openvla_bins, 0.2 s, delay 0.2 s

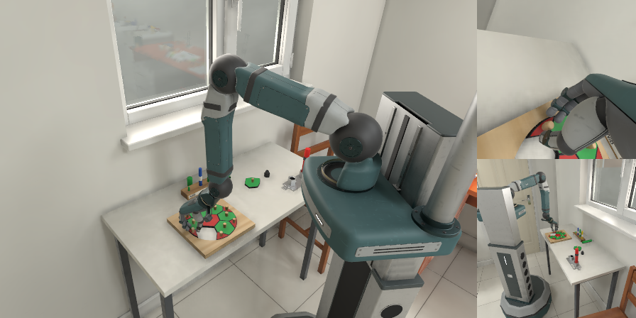R -162 242 1155, 2 82 56, -93 -19 32, 23, tips 15 27 124, 24 64 125, 6 65 125. Base. Camera 859, 4 -85 -52

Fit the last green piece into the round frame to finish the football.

147 96 142 125 147 138 69 128 128 128 128 128 128 128 128 128 128 128 128
